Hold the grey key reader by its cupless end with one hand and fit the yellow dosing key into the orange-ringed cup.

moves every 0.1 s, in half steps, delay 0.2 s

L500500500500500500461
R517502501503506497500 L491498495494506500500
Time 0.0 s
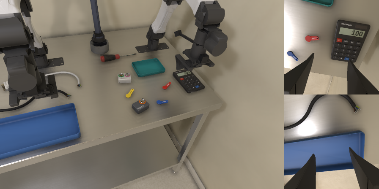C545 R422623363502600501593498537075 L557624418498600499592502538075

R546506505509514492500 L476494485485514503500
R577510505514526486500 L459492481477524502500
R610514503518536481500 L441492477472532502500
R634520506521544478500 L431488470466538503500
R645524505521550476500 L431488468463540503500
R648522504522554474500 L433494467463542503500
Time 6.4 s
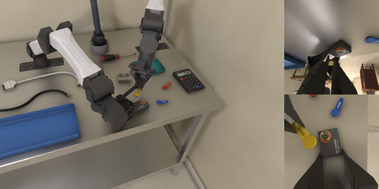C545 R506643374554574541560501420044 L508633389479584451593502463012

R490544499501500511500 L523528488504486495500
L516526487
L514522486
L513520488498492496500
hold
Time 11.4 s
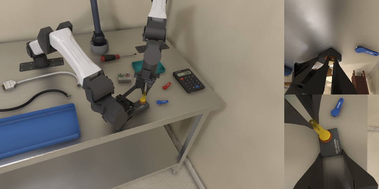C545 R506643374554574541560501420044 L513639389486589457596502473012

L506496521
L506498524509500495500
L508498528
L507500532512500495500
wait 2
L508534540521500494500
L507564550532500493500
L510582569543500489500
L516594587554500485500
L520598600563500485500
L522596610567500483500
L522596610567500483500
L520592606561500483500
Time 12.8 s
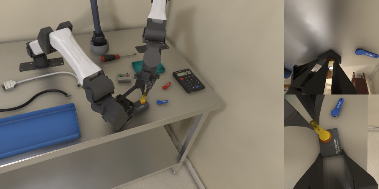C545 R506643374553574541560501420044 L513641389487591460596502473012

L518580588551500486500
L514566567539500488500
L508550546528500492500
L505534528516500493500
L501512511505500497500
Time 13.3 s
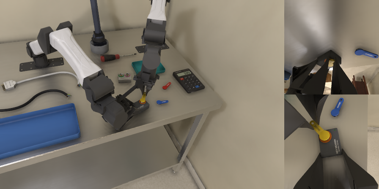C545 R506643374554574541560501420044 L513640389487592463596502473012

L497490497497500497500
L494468482487502500500
L492448469477502502500
L491446467
L492450469
L494470479486502501500
L496490492493502499500
L497494495496502499500
hold
hold
R490544499501500511514 L495492493496502499514
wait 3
R491526498 L498490493
R489486488497500500500 L501472496
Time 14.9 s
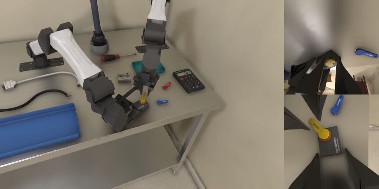C545 R505645374553575541560501420058 L513640389487592463596502473026

R484446479492500494500 L504454498493504499500
R478426474492500491500 L509440502
R472410468492500491517 L512426507492504501540
R469400469492500488500 L509414511490504502540
R467394474 L508408512491504505536
R461404488498498490500 L511412515
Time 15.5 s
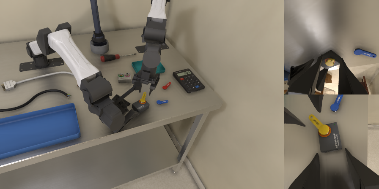C545 R503644372552575541560502420058 L514639390488593464596502472039

R453416497501496493500 L514418517
R452424498504496493500 L516424521
R451424496 L516428524
R452416491498498490500 L517426527
R456406487493498489500 L517424527
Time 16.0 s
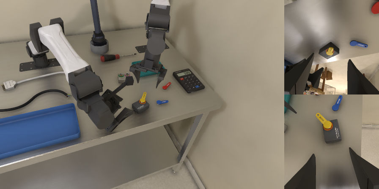C545 R496635369553574541560501420075 L516628393486592462596503472075

R458402485489498488500 L517424527
R460404485 L516426524
R463414488 L516432521
R468426491 L513440519
R474438497
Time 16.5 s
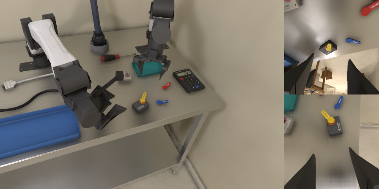C545 R489628366554574540559500420075 L518621396486592462596503472075

L505460512
hold
hold
hold
R497448497491500492500
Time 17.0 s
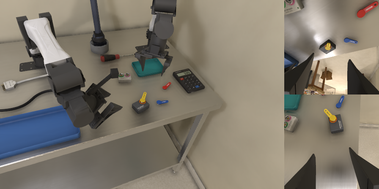C545 R485625365554574541560501420075 L520618398486592463596503472075

hold
hold
R497450497
hold
hold
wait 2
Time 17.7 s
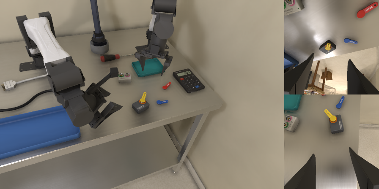C545 R485625365554574540560500420075 L520618398486592464596503472075

hold
hold
hold
hold
hold
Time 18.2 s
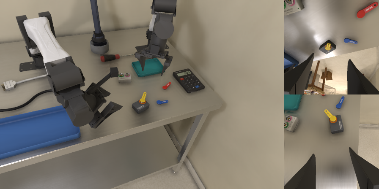C545 R485625365554574540560500420075 L520618398486592463596503472075

done
